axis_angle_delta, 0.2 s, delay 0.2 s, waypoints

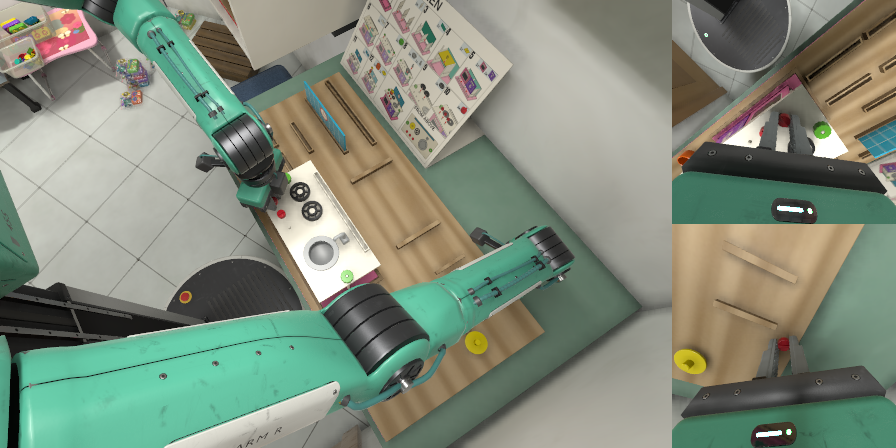R 663 -393 830, 0 0 -100, 87 49 0, 16. L 362 2 948, 0 0 -100, 79 62 0, 17. Base. Camera 320 -348 1620, 16 32 -93, 81 -58 -6

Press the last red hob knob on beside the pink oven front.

right position: 0.0 0.0 0.0; rotation: -0.61 -0.77 -0.18 0.1; gripper: 0.0
left position: -0.1 0.1 -1.5; rotation: 0.21 0.98 -0.01 0.2; gripper: 0.0
base: 0.0 0.0 0.1
